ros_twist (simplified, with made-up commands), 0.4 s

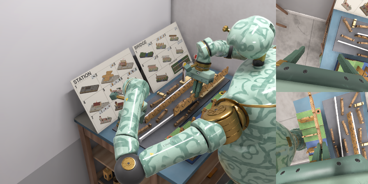R 348 -41 204, 2 26 -97, 100 -4 1, 5. L 426 300 204, 21 0 -98, -1 -100 0, 110. Base. Camera -222 939 1037, 55 -59 -59, -75 -65 -5

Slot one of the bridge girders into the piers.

right_twist: {linear: {x: -0.073, y: 0.036, z: -0.107}, angular: {x: 0.00, y: 0.00, z: -0.01}}
right_gripper: {position: 0.000}
left_twist: {linear: {x: 0.000, y: 0.000, z: 0.000}, angular: {x: 0.00, y: 0.00, z: 0.00}}
left_gripper: {position: 0.110}
cmd_vel: {linear: {x: 0.000, y: 0.000}, angular: {z: 0.000}}
